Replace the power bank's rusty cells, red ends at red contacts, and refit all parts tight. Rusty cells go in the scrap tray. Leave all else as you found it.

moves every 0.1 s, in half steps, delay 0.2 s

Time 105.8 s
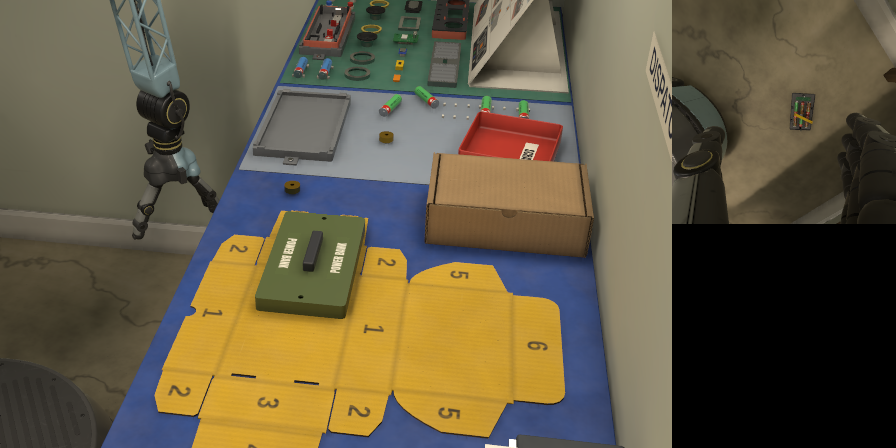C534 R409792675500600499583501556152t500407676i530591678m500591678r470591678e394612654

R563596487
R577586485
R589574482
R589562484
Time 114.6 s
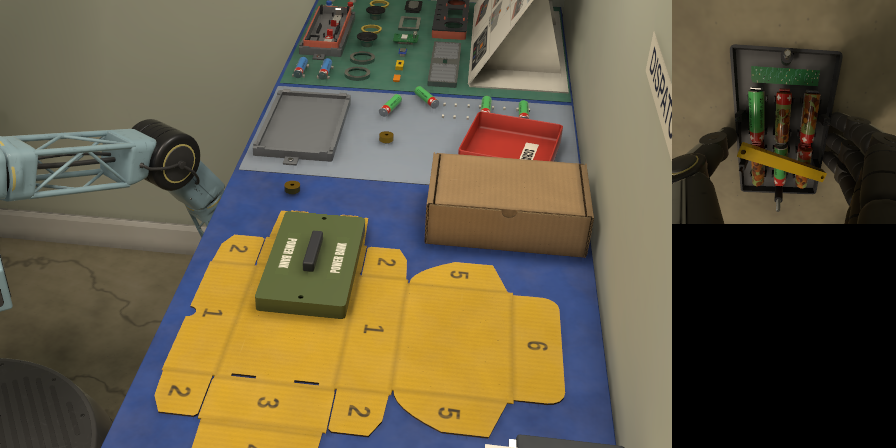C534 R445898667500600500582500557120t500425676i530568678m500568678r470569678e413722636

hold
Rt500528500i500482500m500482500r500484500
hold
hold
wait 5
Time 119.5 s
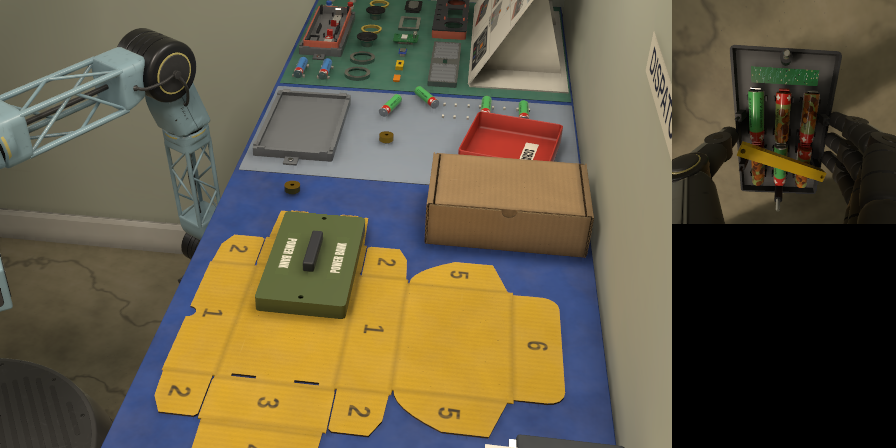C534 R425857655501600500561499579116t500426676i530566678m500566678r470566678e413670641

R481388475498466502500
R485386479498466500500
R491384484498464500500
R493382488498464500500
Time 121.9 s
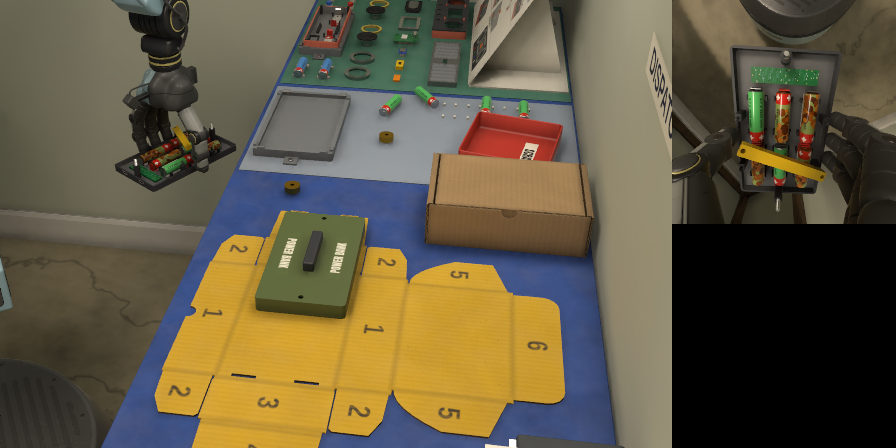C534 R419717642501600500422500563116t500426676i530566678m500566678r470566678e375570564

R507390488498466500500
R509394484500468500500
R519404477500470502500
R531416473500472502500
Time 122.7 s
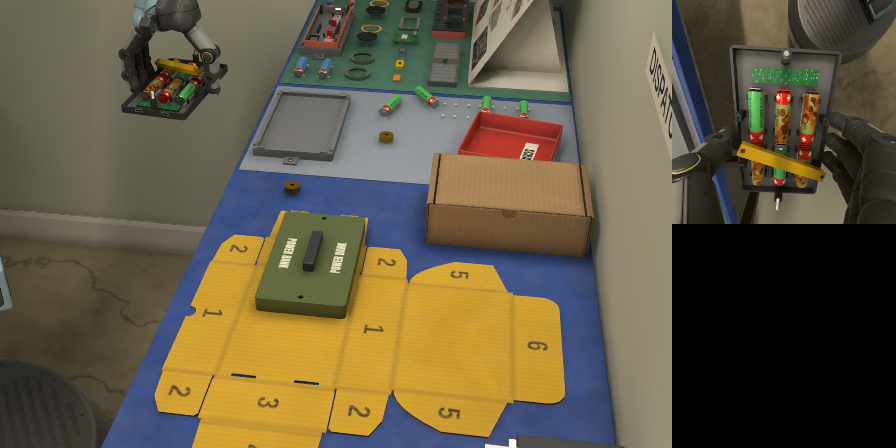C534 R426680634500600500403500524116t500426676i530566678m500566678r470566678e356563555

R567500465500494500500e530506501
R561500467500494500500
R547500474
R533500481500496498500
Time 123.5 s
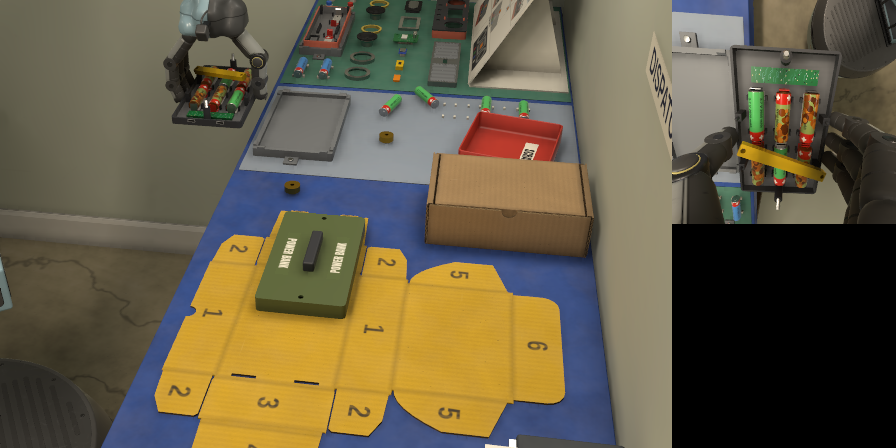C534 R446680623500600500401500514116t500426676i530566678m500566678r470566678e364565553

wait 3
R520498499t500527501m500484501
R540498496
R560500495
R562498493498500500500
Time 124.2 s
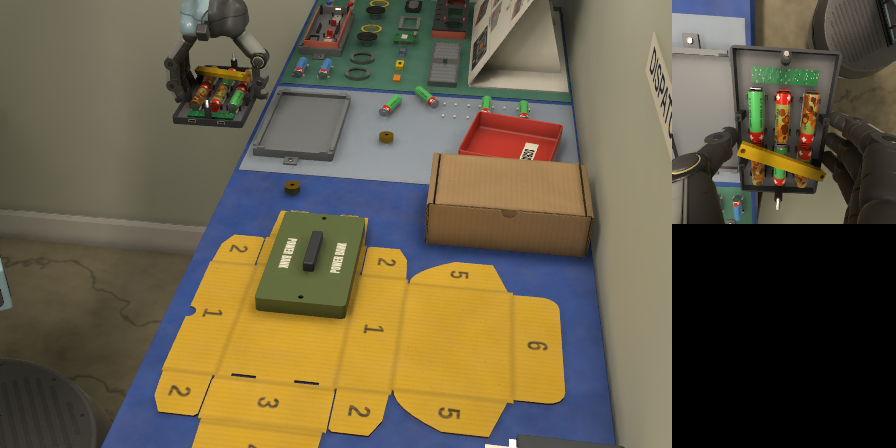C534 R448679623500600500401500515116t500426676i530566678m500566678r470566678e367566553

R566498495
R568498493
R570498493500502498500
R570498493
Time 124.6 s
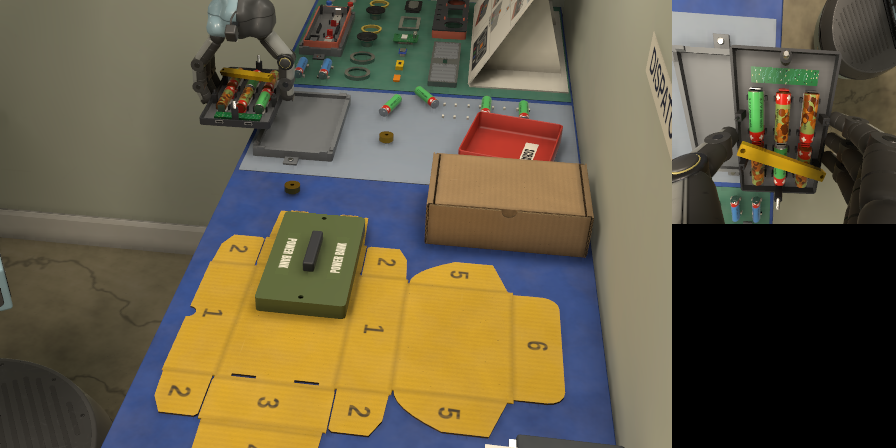C534 R461680621500600499401500515116t500426676i530566678m500565678r470566678e378570553

R568500495
R566500495
R558506493
R546514496
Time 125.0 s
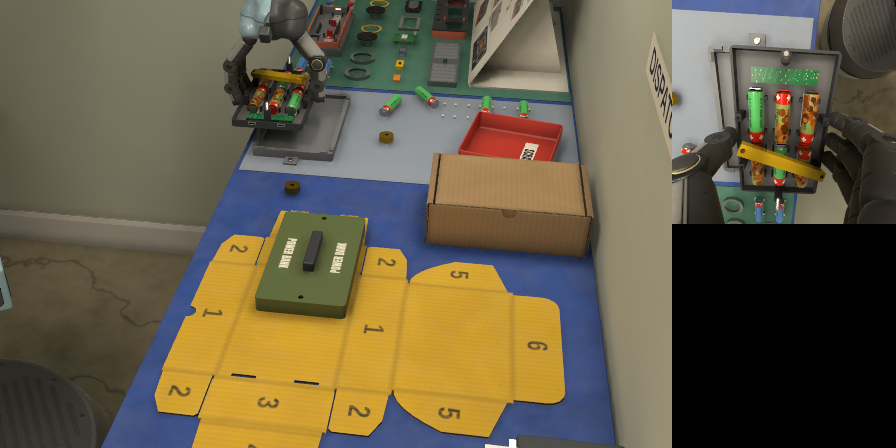C534 R475680620500600499401500515116t500426676i530566678m500565678r470565678e389575554

R526526497
R510530500
R500526500
R498518500
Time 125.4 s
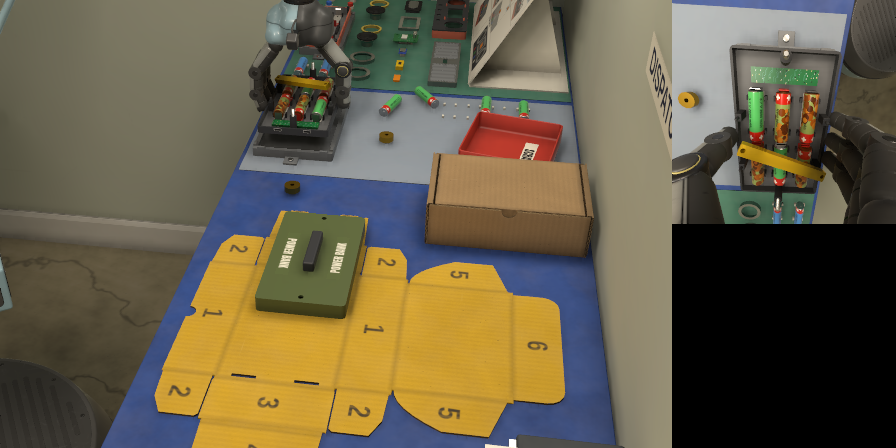C534 R483684619500600499401500515116t500426676i530566678m500565678r470565678e395578554

R498510500
R498508500
hold
R500502500
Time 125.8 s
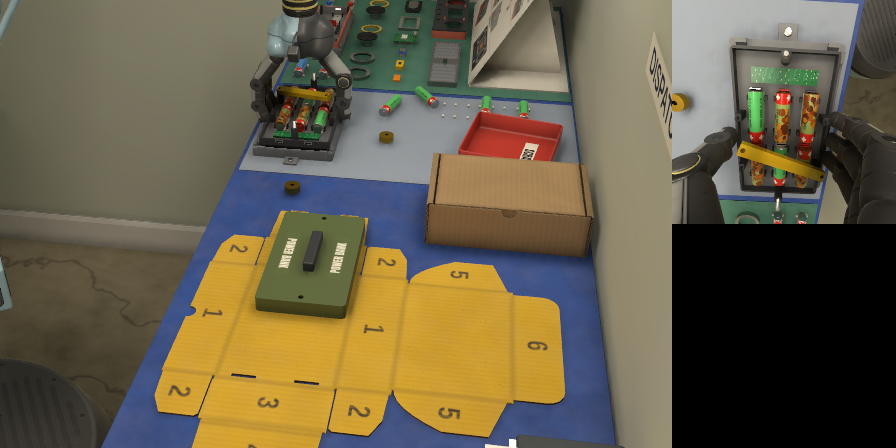C534 R483688619500600499401500515116t500426676i530566678m500565678r470565678e396578554

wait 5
Rt500520501i500487501m500487501r500489502
Rt500514501i500490501m500491501r500493501
R500500500t500511501i500492501m500493501r500495501
Rt500509501i500494501m500494501r500496501
Rt500507501m500495501r500497501
Rt500506501i500495500m500495500
Rt500505501m500496500r500497500
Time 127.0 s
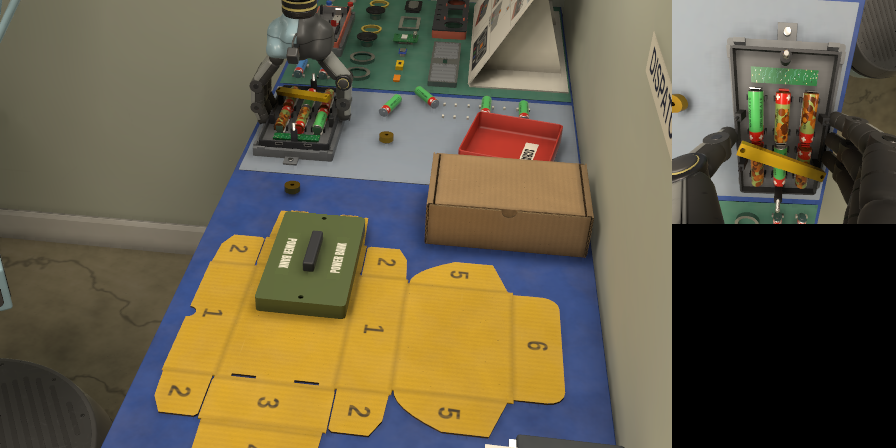C534 R482689619500600500401500516118t500425676i530566678m500566678r470566678e396578554

Ri500495500r500498500
Rt500505501i500496500
R502502500t500502500i500498500m500498500r500499500
R502500500t500501500i500500501m500500501r500500501
Rt500499500i500501500m500501500r500501500
hold
Rt500498500m500501500r500501500
Ri500503500m500504500r500503500
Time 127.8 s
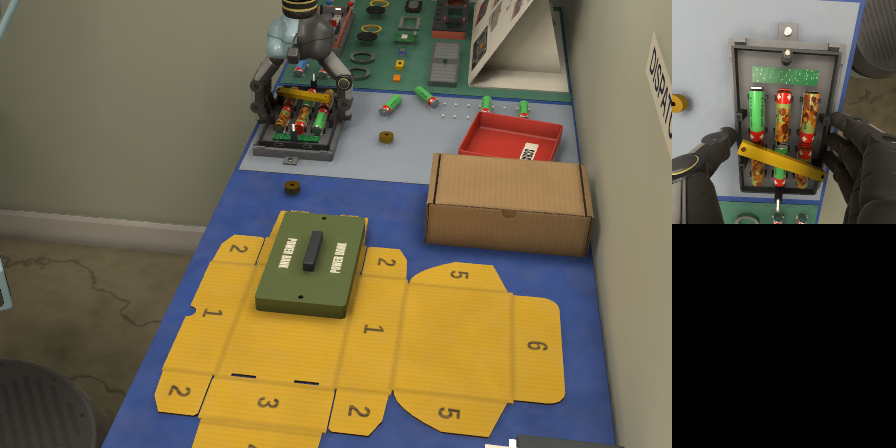C534 R483689619500600499401500515120t500424676i530567678m500567678r470568678e396578554

Rt500497500i500507500m500507500r500507500
Rt500495500i500510500m500510500r500509500
Rt500495500i500510500m500509500r500509500
Ri500506500
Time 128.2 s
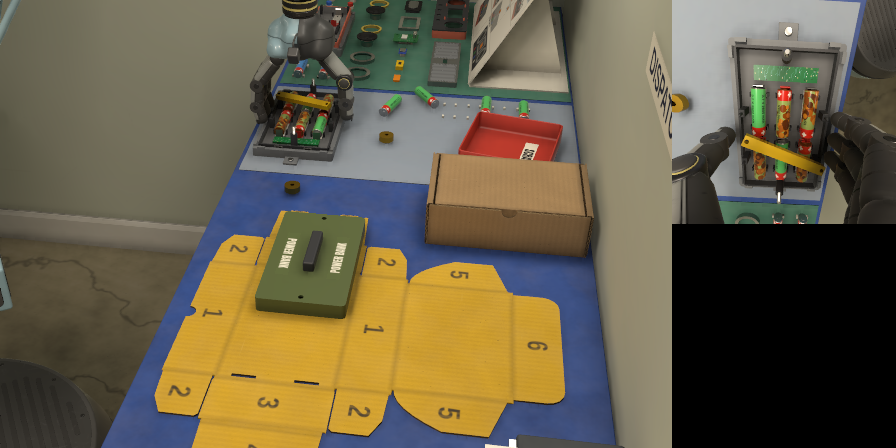C534 R483689619500600499401500515130t500421676i530573678m500574678r470574678e396579554

Rt500499501
hold
hold
hold
hold
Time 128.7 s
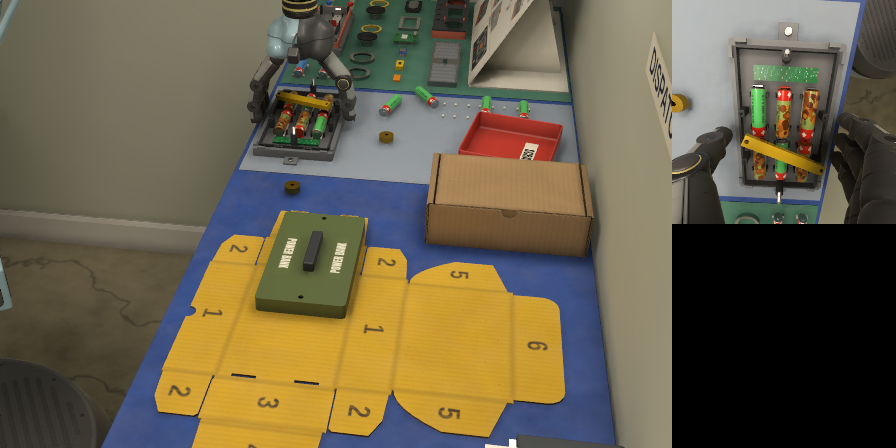C534 R483689619500600499401501515139t500418676i530579678m500580678r470579678e396578554

hold
R500488500
R498466500
R498448500
R500444500502500500500
R502458500
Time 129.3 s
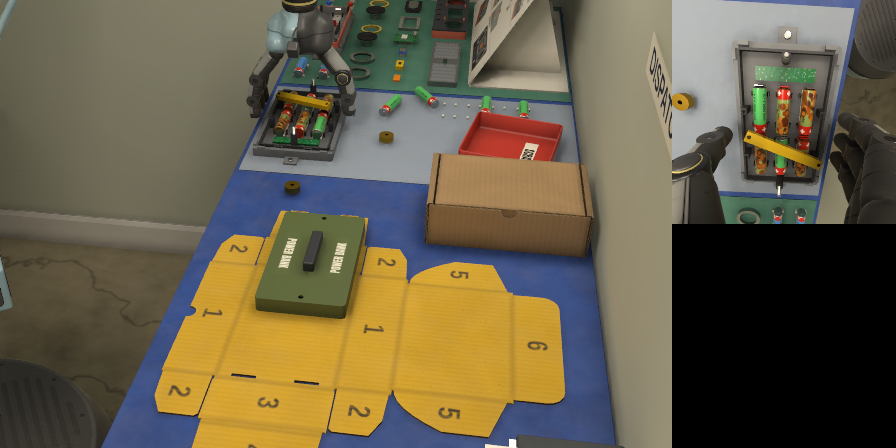C534 R483683619501600499401501515139t500418676i530579678m500580678r470579678e394577554

R500478500
hold
hold
hold
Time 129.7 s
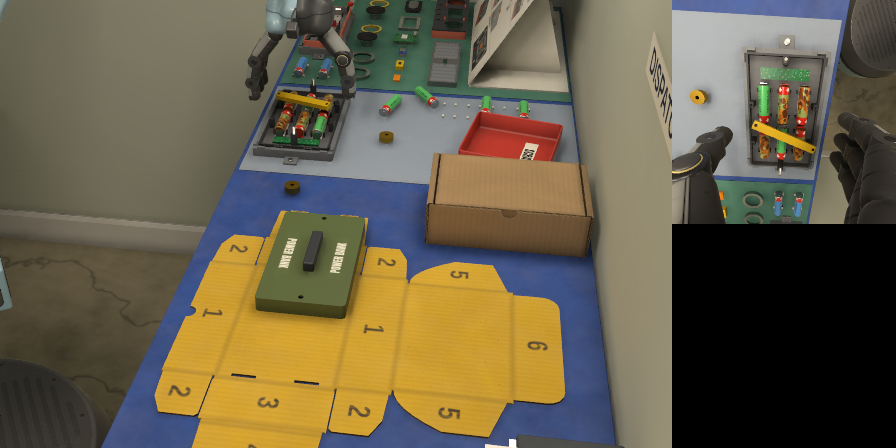C534 R483678619500600500401500515139t500418676i530579678m500580678r470579678e392576554

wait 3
Ri500503499r500503499
Rt500497500i500515496m500503500r500515496
Rt500493500i500526491m500507500r500528490
Rt500492500i500535484m500509500r500536484
Rt500493500i500528485m500508500r500528485
Rm500504500
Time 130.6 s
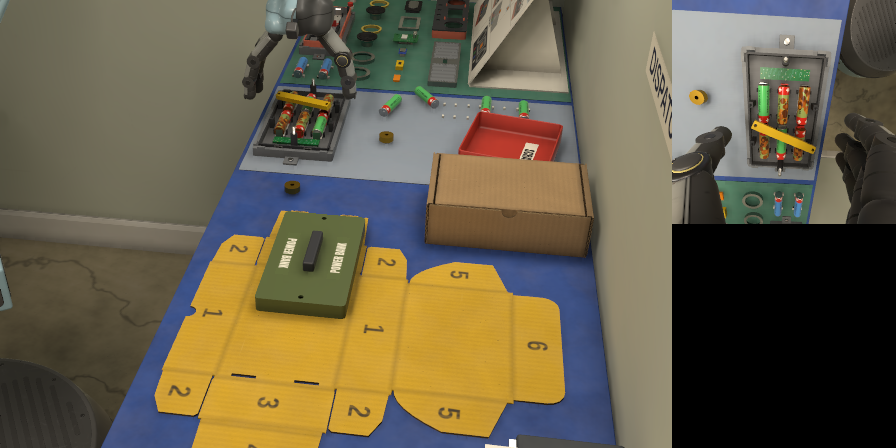C534 R483678619500600500401500515148t500413676i530598673m500585678r470599673e392576554

Rt500498500r500509493
Ri500505496r500506495
Ri500505497
R488498505500504500500t500503500i500504497m500496500
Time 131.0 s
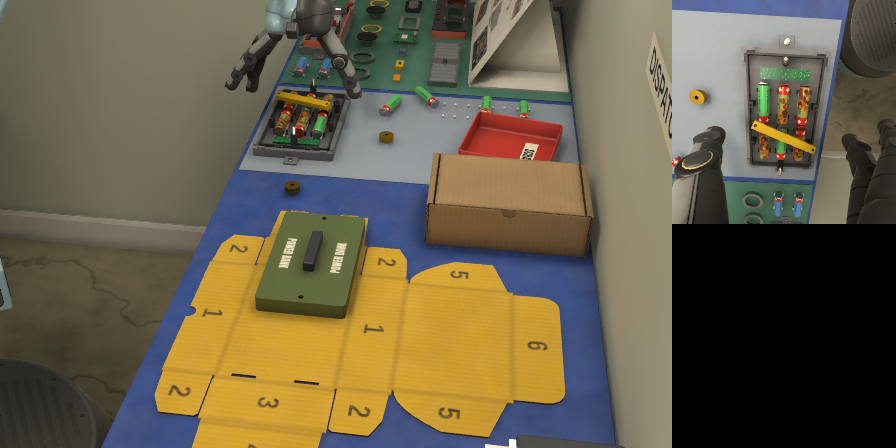C534 R483678619500600500401500515152t500408676i530620660m500591678r470622659e392576554

R464498512500508500500t500507500m500493500
R433498523500514500500t500510500m500490500
R403498532500522500500t500510499m500490499
R388496539500526502500t500509499m500490500
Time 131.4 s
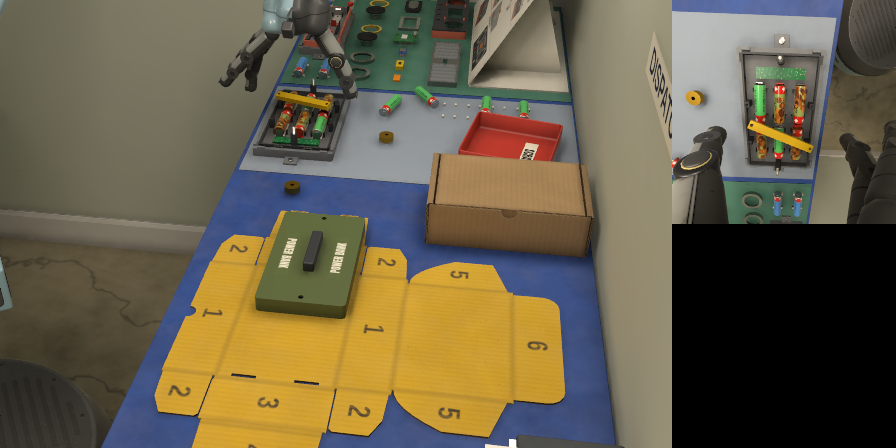C534 R478677621500600500402500519149t500412677i530625657m500585678r470625657e388574554

R380494541500528502500t500508499m500490500
R380496541500528502500t500507500m500490500
R380496541500528500500t500507500m500489500
R382504539500528502500t500507500m500488500
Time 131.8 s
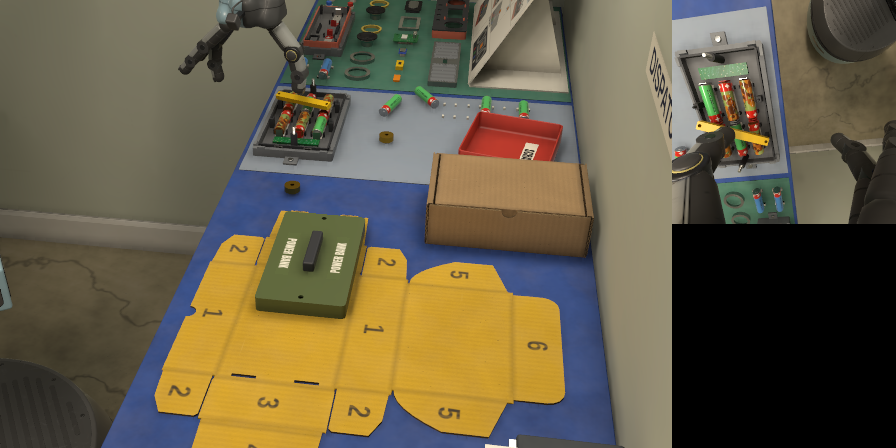C534 R456677628500600500407500537126t500423676i530625657m500572678r470625657e372568557

R386516539500532502500t500507500m500488500
R399542536500538502500t500507500m500488500
R419570532502544502500t500508500m500488500
R447600522502548502500t500509500m500488498
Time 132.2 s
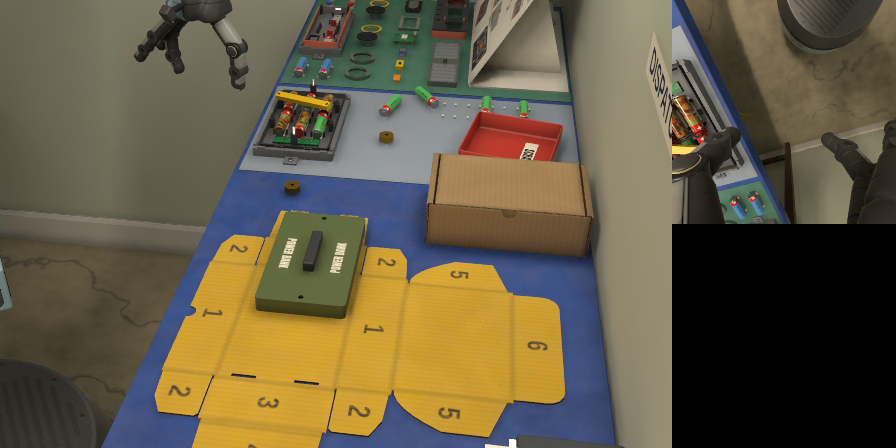C534 R433679636501600499417501556104t500431676i530625657m500558678r470625657e359564559

R473620513502550502500t500509500m500488493
R490632506500550502500t500509500m500489488
R500636504502550500500t500509499m500490484
R502636506502548500500t500509499m500490488
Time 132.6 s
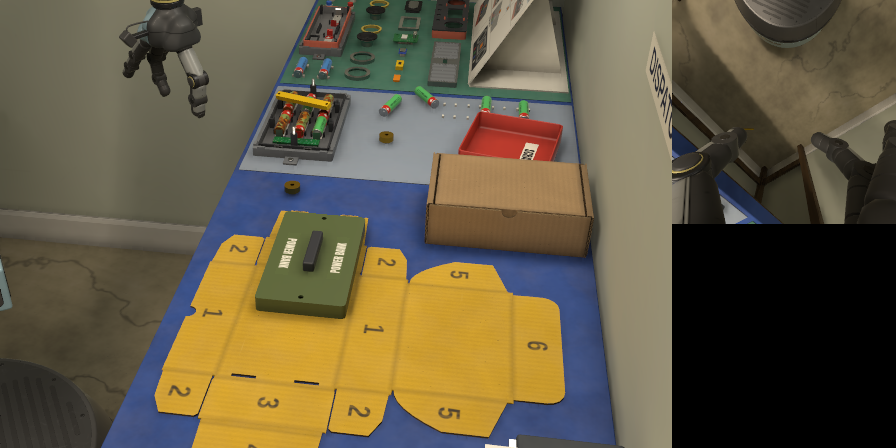C534 R423699641500600500440500580080t500440676i530625657m500543674r470625657e367567564

R500636504502548500500t500509498m500490494
R500636504500548500500t500510493m500490498
R500636504502550498500t500511488m500495500
R502636504502548498500t500511484m500495500
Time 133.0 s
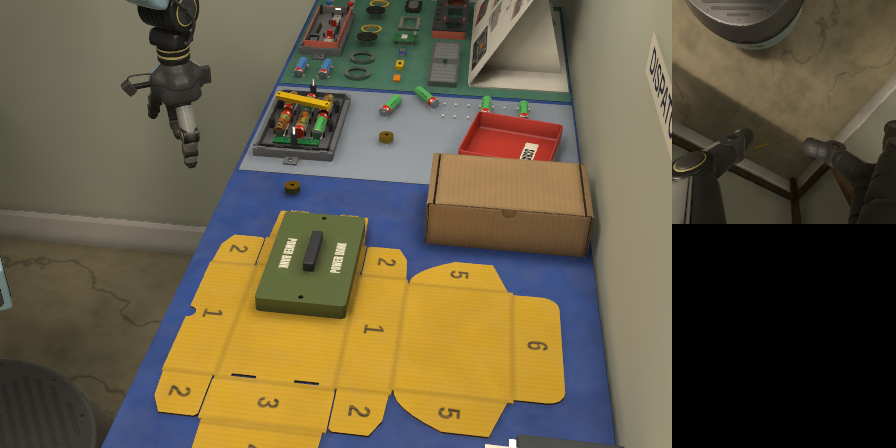C534 R423727641499600500471500596057t500450675i530625657m500530660r470625657e383575575

R502636504502548498500t500511488m500496500
R502636506500548500500t500510493m500496500
R502636506500550498500t500508498
R506634506502548498500t500506500
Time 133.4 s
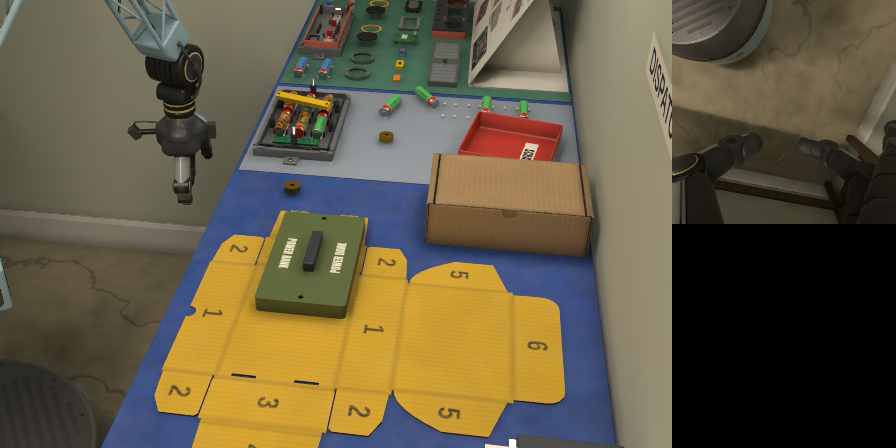C534 R423754642499600500505500600036t500465659i530625657m500524660r470625657e394587593

R509632512502544498500t500505501
R519630515502540498500t500501500
R525626523500536498500t500504498i500498502m500494497r500497502
R535620528500532498500t500501500i500501500m500499500r500501500
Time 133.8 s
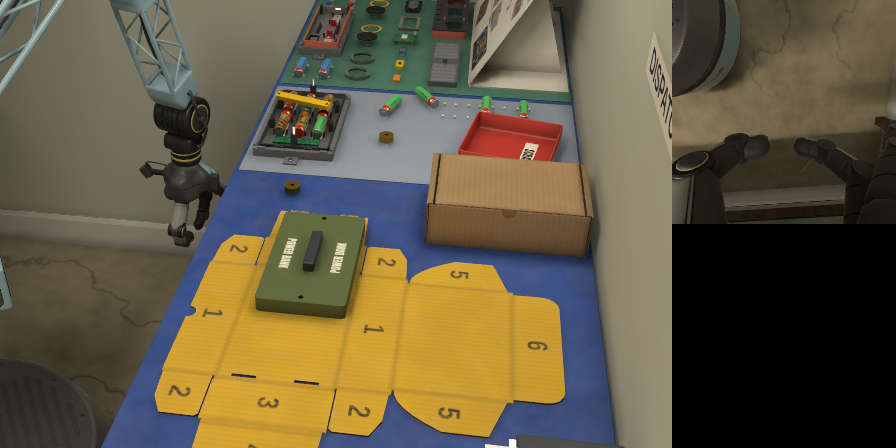C534 R423781644499600500537501593027t500472658i530625657m500522660r470625657e403605612

R544614534502528498500
R548608540502524498500t500504499i500498502m500495498r500498502
R550604542502520498500t500503500i500499500m500502500r500501500
R550602542502520498500m500502501
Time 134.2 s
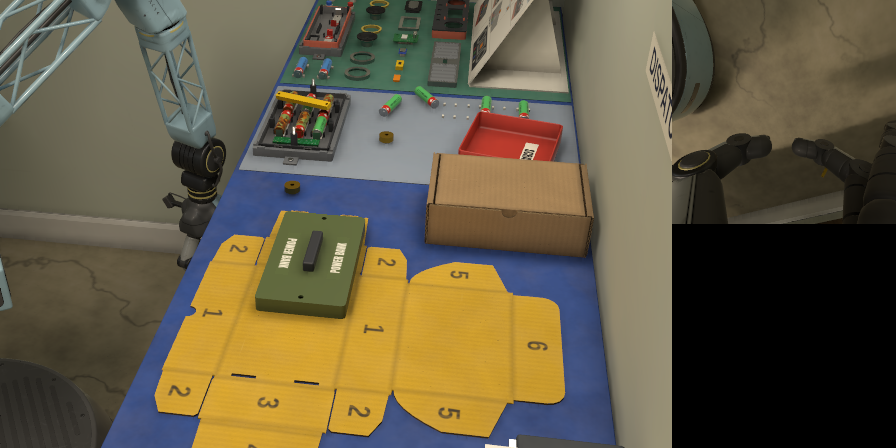C534 R430804650499600499556501583024t500473658i530625657m500520660r470625657e411627624

R550598542502518498500i500502498
R546586538502516498500i500505496
R535568528502512498500i500505496
R523542517502508498500
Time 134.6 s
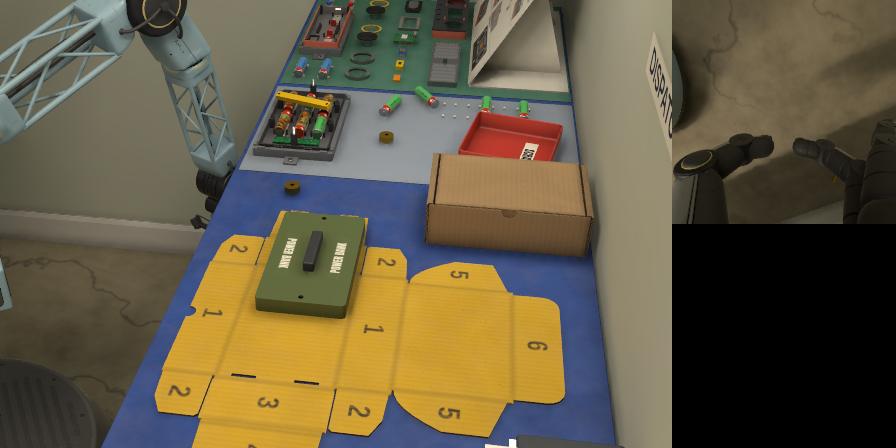C534 R440825658499600499567501574022t500476658i530620661m500521660r470625657e417647631

hold
hold
R502498500
R502500500500500500500
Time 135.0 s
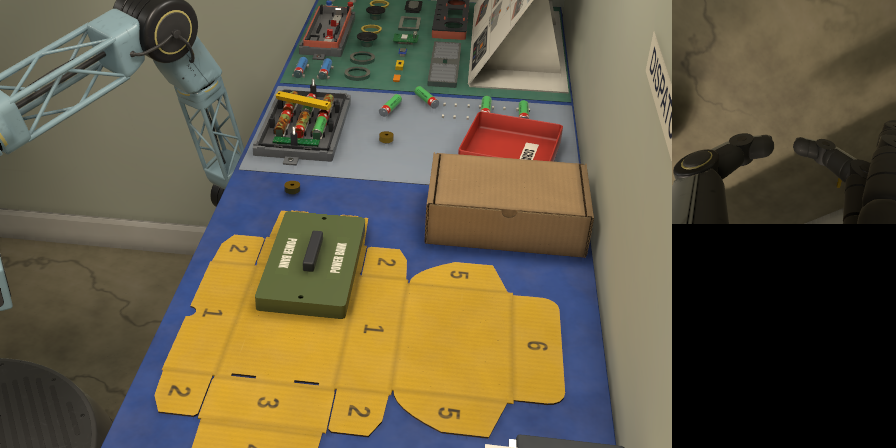C534 R444832661500600500570500571022t500476658i530624658m500521660r470625656e418653632

R500500500
hold
hold
hold
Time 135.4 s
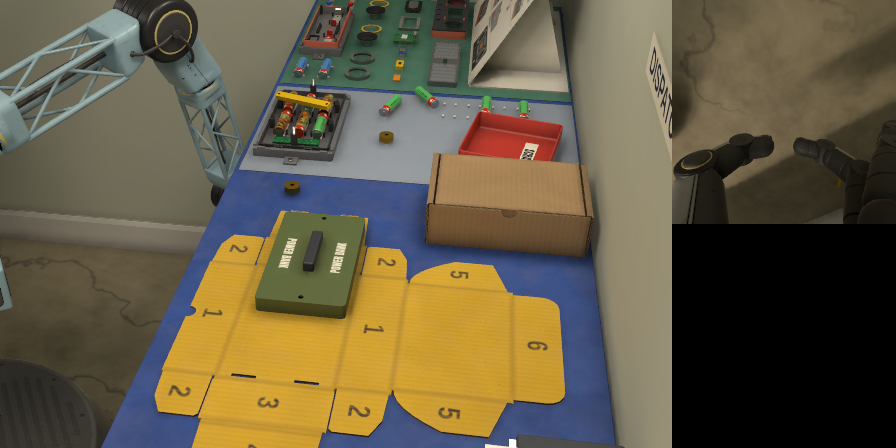C534 R444832661500600500570500571022t500476658i530623658m500521660r470625656e418653632

R500502500
R500510500e504510496
R500520500e504522496
R500532498e502534498
R500542500e500542500
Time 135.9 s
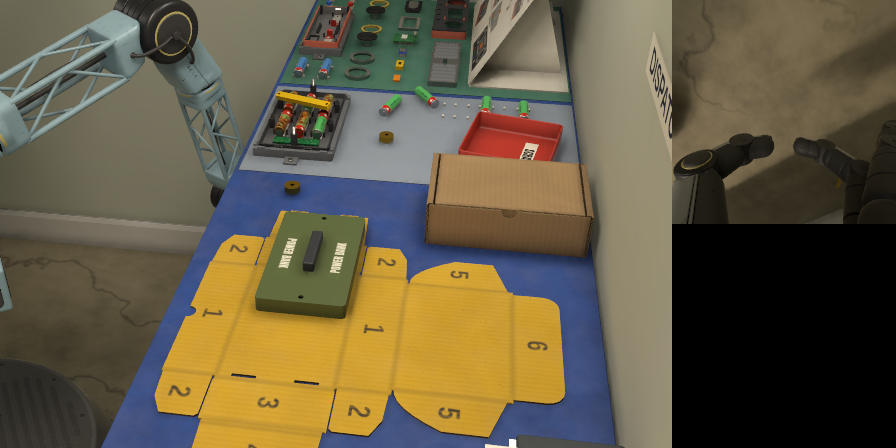C534 R444834661500600500570500571022t500476658i530623658m500521660r470625656e419656632

R500552500e500552502
R500558500e502558502
R500552500e500552502
R500548500e500548500
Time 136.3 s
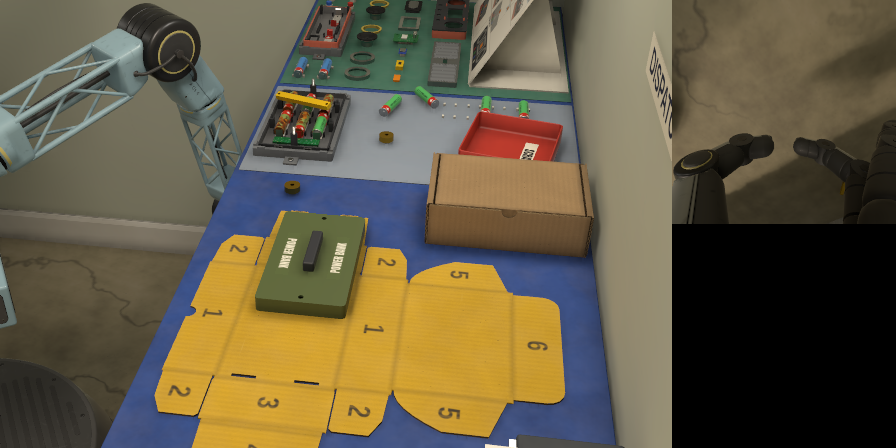C534 R444844661500600500570500571022t500476658i530623658m500521660r470625656e419665632

R500544500e500544500
R500542500e500542500
R500540500e500540500
R500540500e500540500
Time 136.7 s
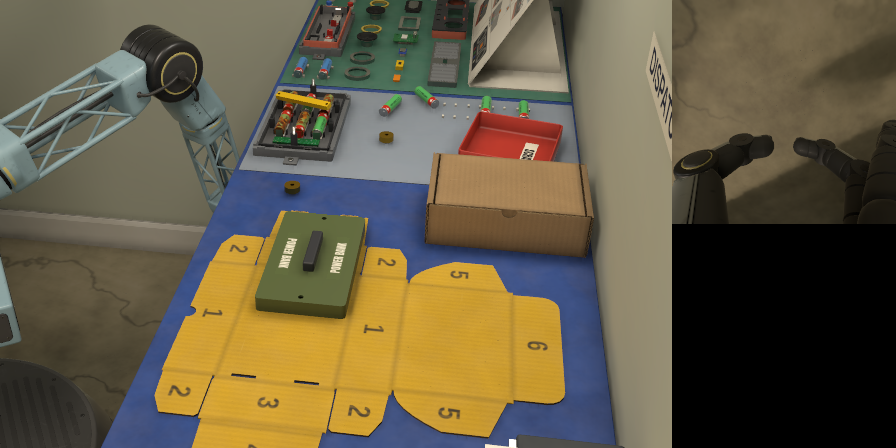C534 R444854661500600500570500571022t500476658i530623658m500521660r470625656e419675632

R500538500e500540500
R500542500e500542500
R500542500e500542500
R500540500e500540500
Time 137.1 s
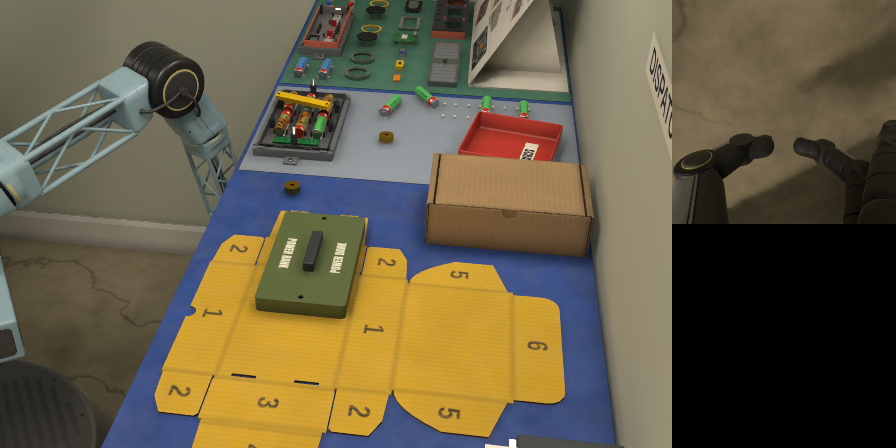C534 R444862661500600500570500571022t500476658i530623658m500521660r470625656e419683632

R500536500e500536500
R500536500e500536500
R500536500e500536500
R500536500e500536500
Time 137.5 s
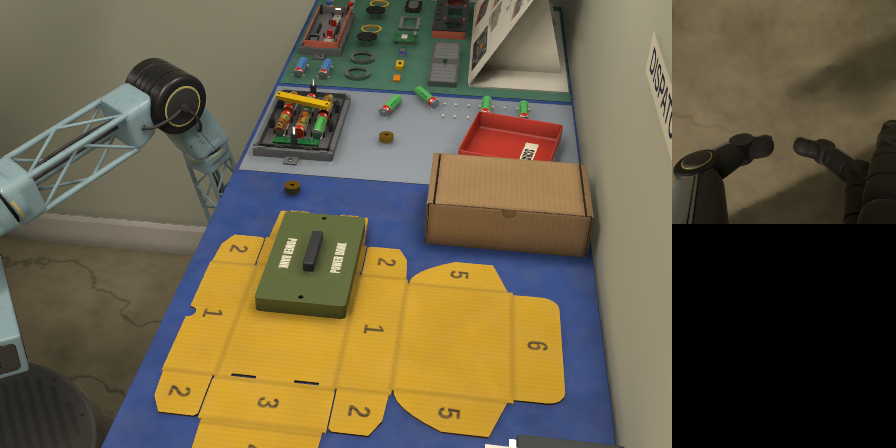C534 R444870661500600500570500571022t500476658i530623658m500521660r470625656e419691632

R500534500e500534500
R500534500e500534500
R500534500e500534500
R500534500e500534500
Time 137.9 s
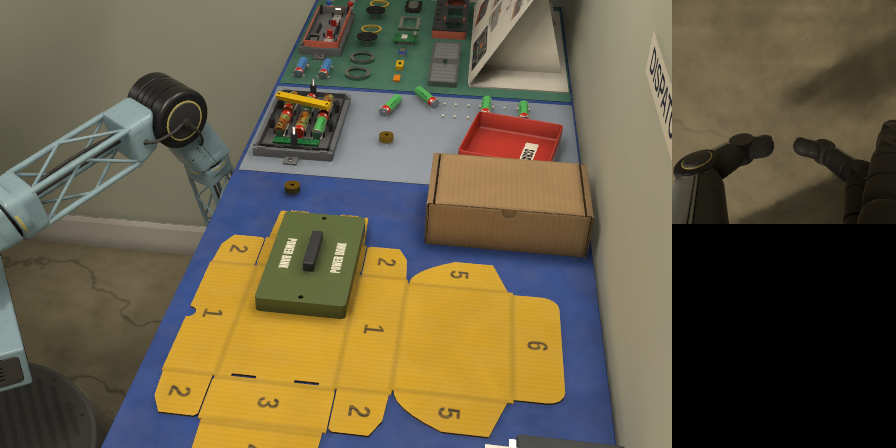C534 R444876661500600500570500571022t500476658i530623658m500521660r470625656e419698632

R500532500e500534500
R500528500e498528498
R500518500e498520496
Re498508498
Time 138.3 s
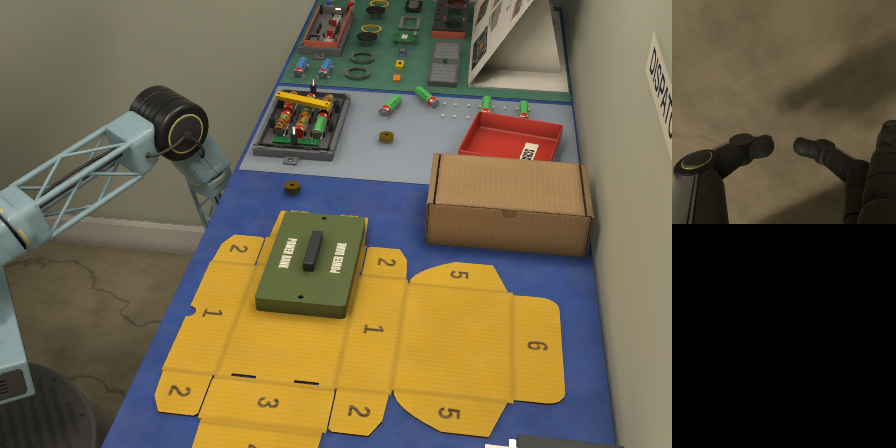C534 R444883661500600500570500571022t500476658i530623658m500521660r470625656e419704632

hold
hold
hold
hold
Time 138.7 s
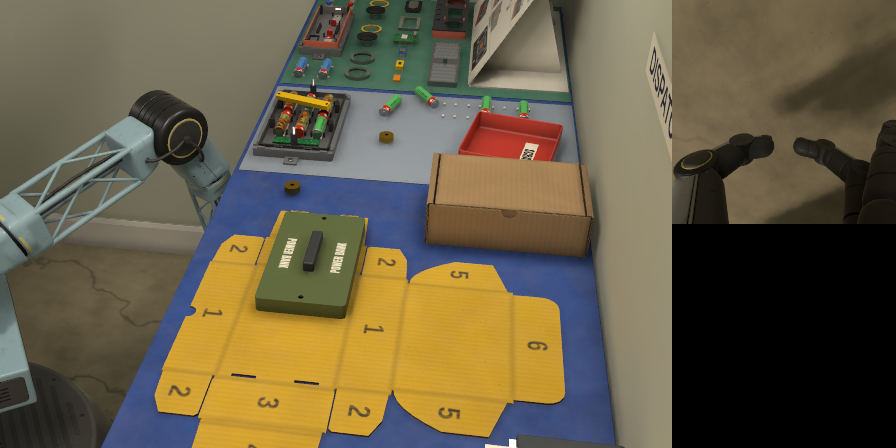C534 R444884661500600500570500571022t500476658i530623658m500521660r470625656e418705632

R521502513
R543506526
R570508541
R582510546
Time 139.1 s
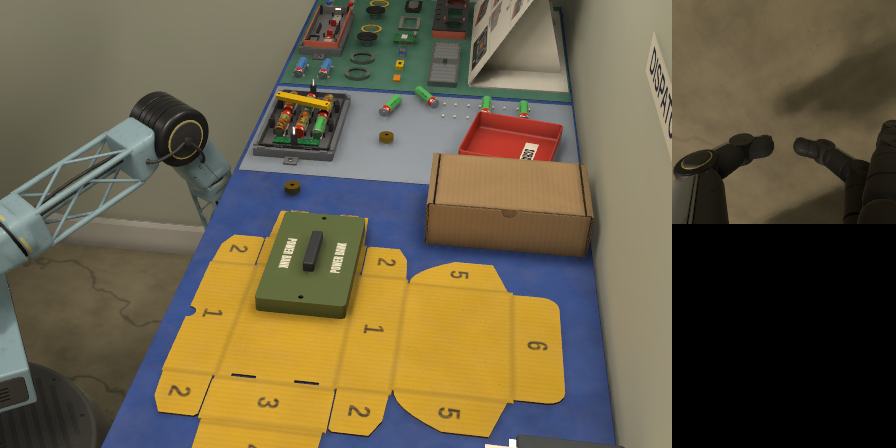C534 R448884664500600500570500571022t500476658i530623658m500521660r470625657e419707631

R590510552
R590510552
R594510550
R596510542
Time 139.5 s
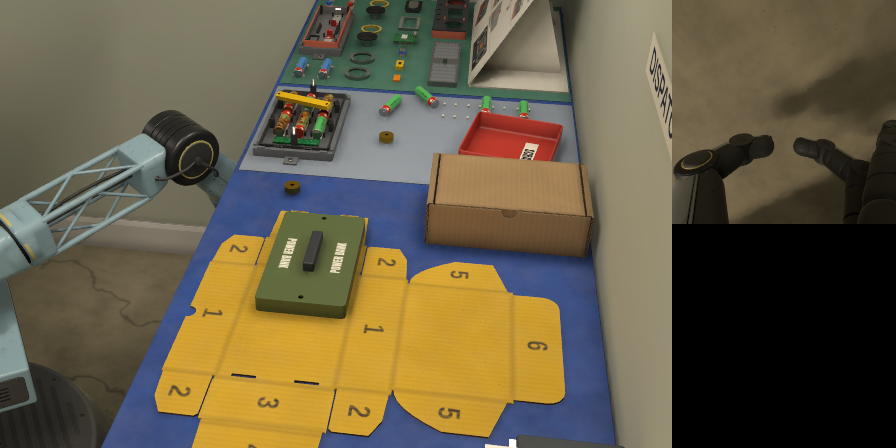C534 R465886674499600499570501571022t500476658i530623658m500521660r470625657e424718630

R599510526
R600510506
R599508476502502498500
R590506452
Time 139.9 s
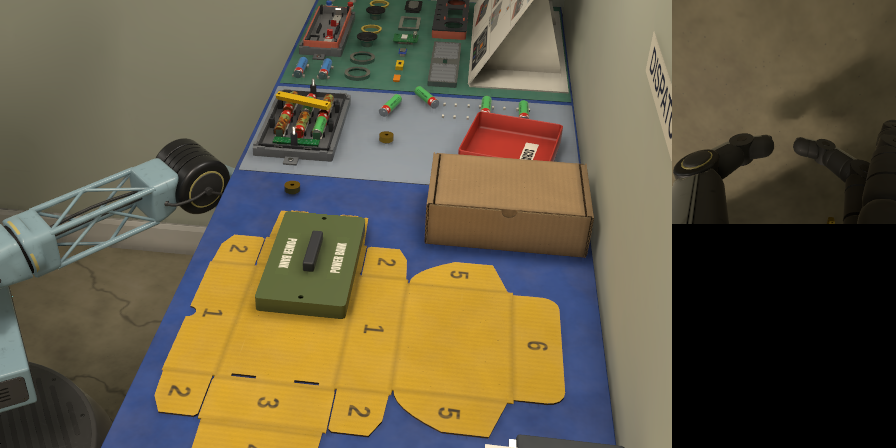C534 R485888679499600499570501571022t500476658i530623658m500521660r470625657e429732626

R581502432
R573502423
R569502419
R566502417
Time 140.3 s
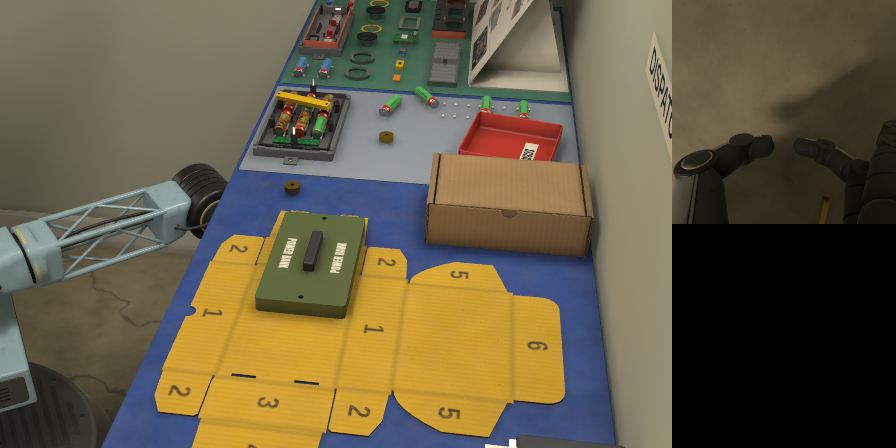C534 R501889667500600500571500570022t500476658i530623658m500521660r470625657e436738616

R564502417
R566500417
R566502417
R565500421
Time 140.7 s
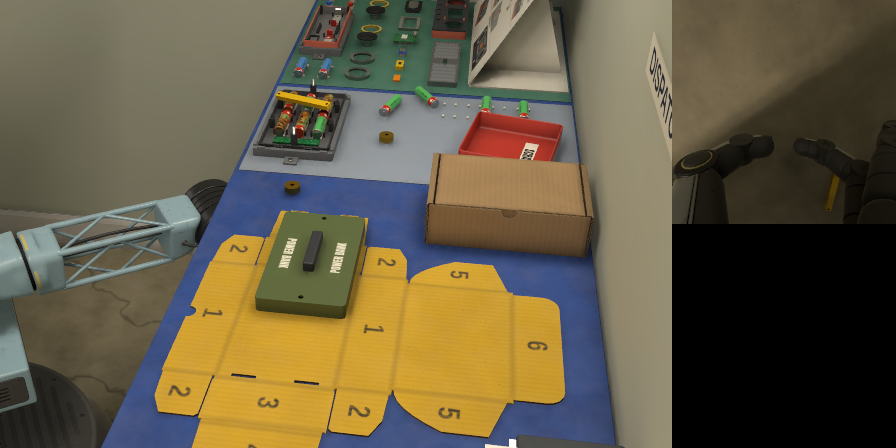C534 R514889651500600500571500571022t500476658i530623658m500521660r470625657e443741605

R553502434
R540502450
R523500473
hold
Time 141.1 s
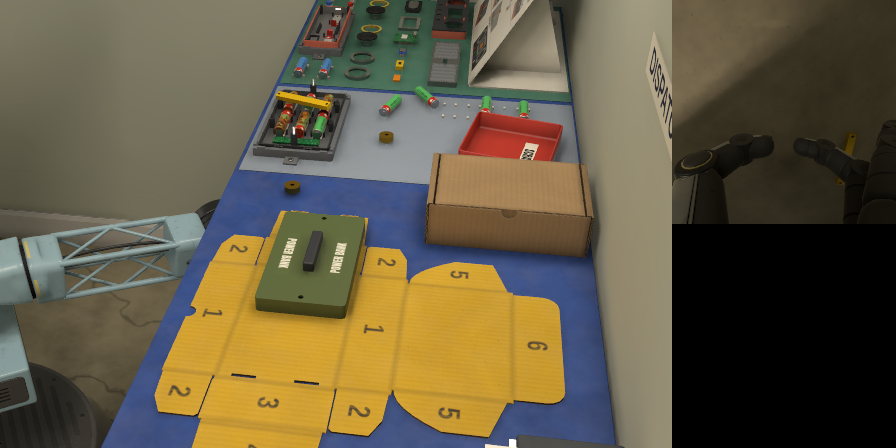C534 R525890637500600500571500571022t500476658i530623658m500521660r470625657e447746596

hold
hold
R500500500 B504500500
B516500500
B532500500
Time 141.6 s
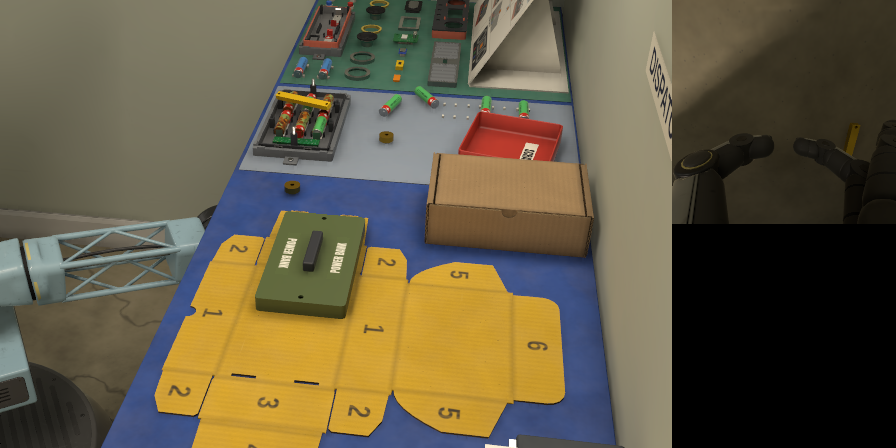C534 R526890636500600500571500571022t500476658i530623658m500521660r470625657e447746596

B547500500
B555500500
B557500501
B551500501
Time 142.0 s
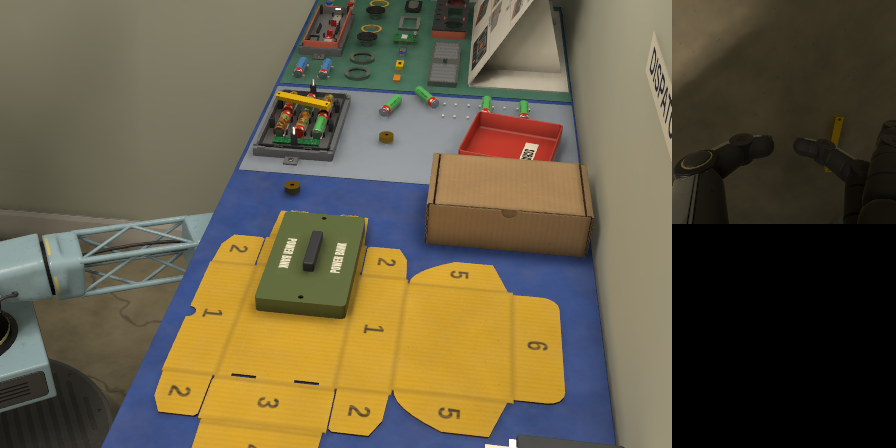C534 R539890642500600500571500570022t500476658i530623658m500521660r470625657e462746602

B540500500
B523500500
hold
hold
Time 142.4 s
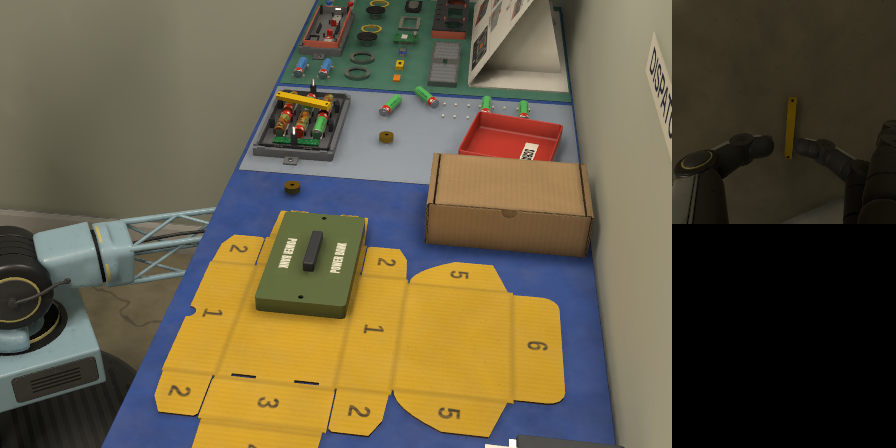C534 R556890649500600500571500571022t500476658i530623658m500522660r470625657e477746609

hold
hold
hold
hold
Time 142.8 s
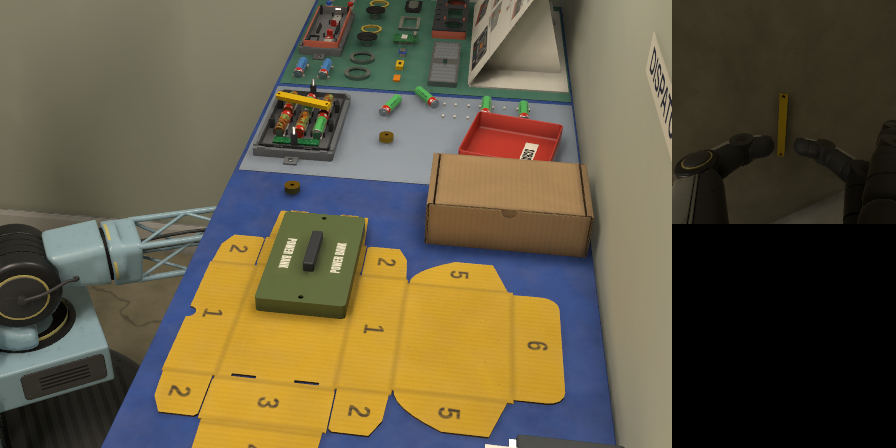C534 R556890650500600500571500571022t500476658i530623658m500522660r470625657e477746610

hold
R500516498
R500534494
R500550492500498500500
R502546496
R500540498
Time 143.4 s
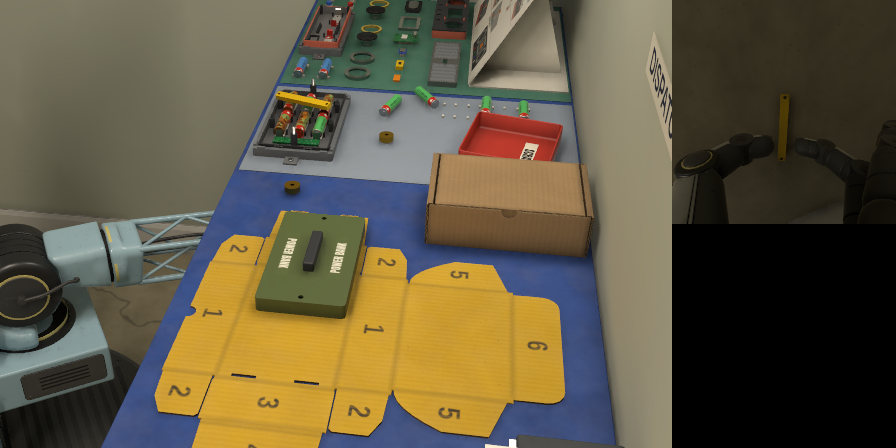C534 R556895649500600500571500571022t500476658i530623658m500522660r470625657e477752609

R500532500
R502522500
R500516500
hold
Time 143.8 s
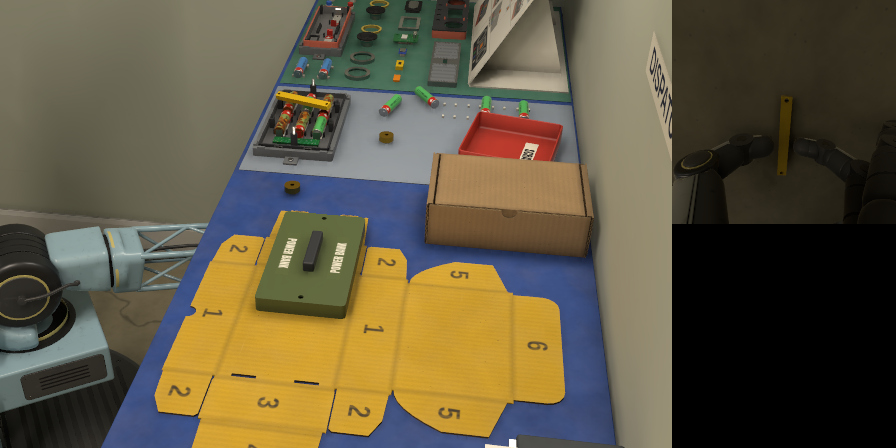C534 R556902649500600500570500571022t500476658i530623658m500522660r470625657e475760609

R500502500
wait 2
R500502500m500501500
R500504500
hold
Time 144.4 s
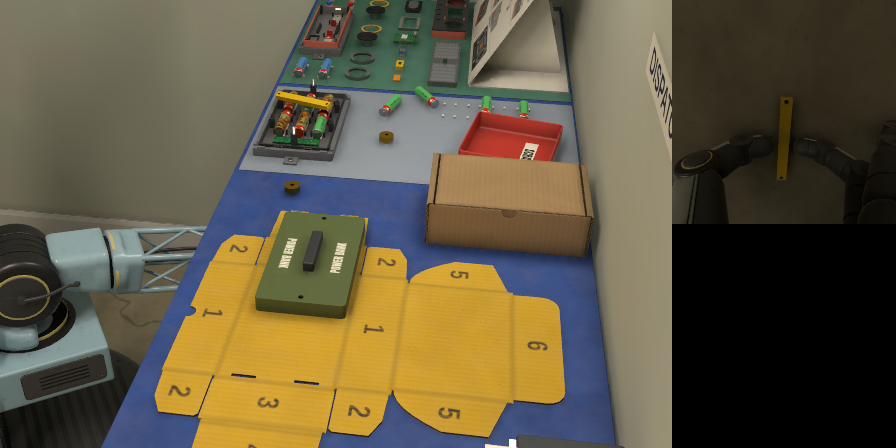C534 R556903649500600500570500571022t500476658i530623658m500521660r470625657e475761609

Rt500500501
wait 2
Rt500503501m500497501
Rt500505500m500496500
Rm500495500
Rt500504500m500495500
Rt500503500m500495500
